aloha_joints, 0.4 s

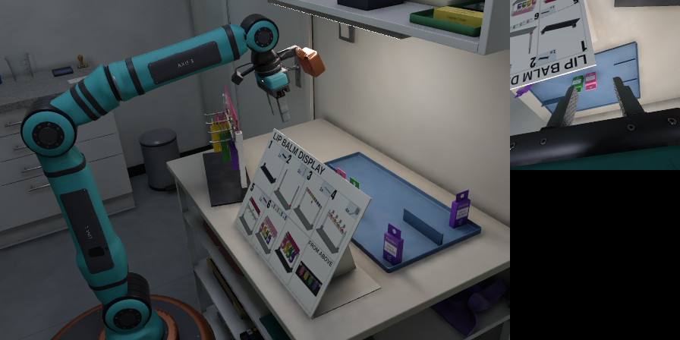R joints 19 -10 89 -1 89 -6, 549 -170 307, 18 -7 -98, 22 97 -3, 53. Base. Camera -151 -1142 809, 46 74 -49, 82 -56 -8
[0.332, -0.173, 1.560, -0.011, 1.562, -0.110, 0.48, 0.000, 0.000, 0.000]

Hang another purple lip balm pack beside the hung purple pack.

[0.529, -0.051, 1.445, 0.020, 1.597, -0.344, 0.48, 0.000, 0.000, 0.000]
